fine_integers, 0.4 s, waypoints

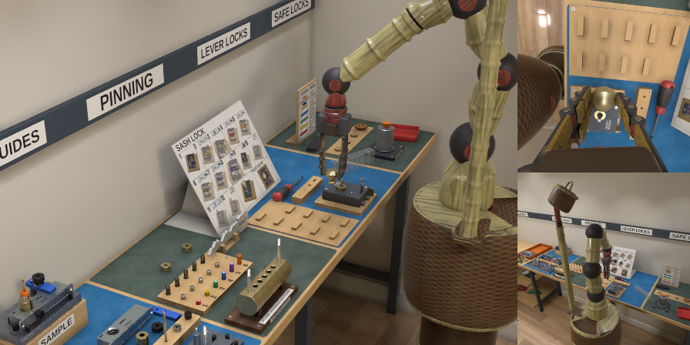R 406 139 145, 0 1 -100, 99 15 0, 42. Base. Camera -401 2091 1137, 43 -79 -43, -88 -48 0
40567,13926,14545,-20412,-23739,-127,4157,0,0,0

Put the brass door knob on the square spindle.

40271,6489,13945,-22046,-22427,-15,3314,-2,21,2
